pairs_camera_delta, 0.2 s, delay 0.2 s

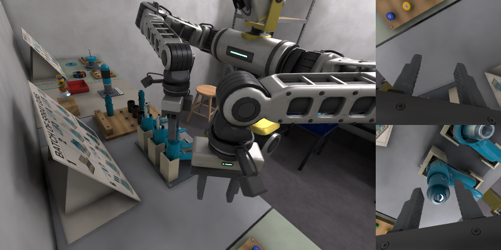R -41 15 550, -8 83 55, 14 -54 83, 44. L 54 136 370, -8 83 56, -100 -10 0, 48. Base. Camera 497, 8 -83 -56

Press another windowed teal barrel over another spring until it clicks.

R: position x=-33 y=-73 z=-1 rotation rx=+0.0 ry=+0.0 rz=+0.0 | L: position x=+0 y=+0 z=+0 | base forward=+0 left=+0 turn_left=+0.0
